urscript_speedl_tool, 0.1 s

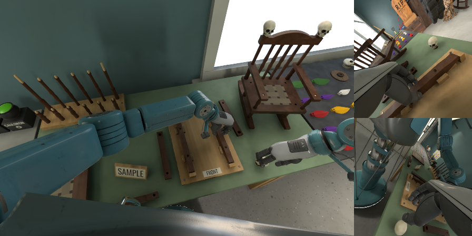R 302 523 171, -1 100 1, -100 -1 10, 35, tips 15 22 125, 24 72 126, 7 71 126. L 174 601 326, 0 100 -1, -97 0 -23, 15, tips 16 -30 125, 24 -61 126, 7 -61 125. Base. Camera 1399, 0 84 55, 100 0 0

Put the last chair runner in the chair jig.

speedl(in_tool([0.000, 0.000, 0.000, 0.00, 0.00, 0.00]), a=5) # right
rq_move(163) # right
set_thumb([0.000, 0.000, 0.000]) # right
set_index([0.000, 0.000, 0.000]) # right
set_middle([0.000, 0.000, 0.000]) # right
speedl(in_tool([0.001, -0.001, 0.007, 0.00, 0.00, 0.00]), a=5) # left
rq_move(252) # left
set_thumb([-0.009, 0.010, 0.008]) # left
set_index([0.000, 0.000, 0.000]) # left
set_middle([0.000, 0.000, 0.000]) # left
set_base([0.000, 0.000, 0.00])
